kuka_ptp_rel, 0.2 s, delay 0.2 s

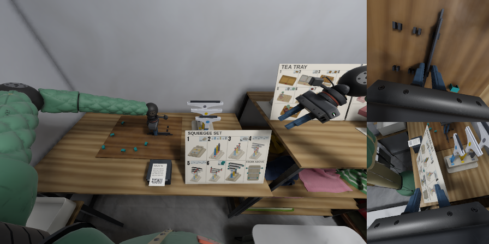R joints 110 86 -103 128 -54 72 123, 532 -350 376, -5 62 -79, 100 9 0, 36. L joints 89 50 -116 106 82 -65 -28, 724 271 32, 0 0 -100, -100 -7 0, 19. Torso joints 693. Base. Camera 144 7 698, 73 8 -68, 11 -99 0

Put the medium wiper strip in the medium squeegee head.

L: PTP_REL {A1 -0.05, A2 0.04, A3 -0.02, A4 0.05, A5 -0.07, A6 0.03, A7 0.04}
L: GRIP(0.0)
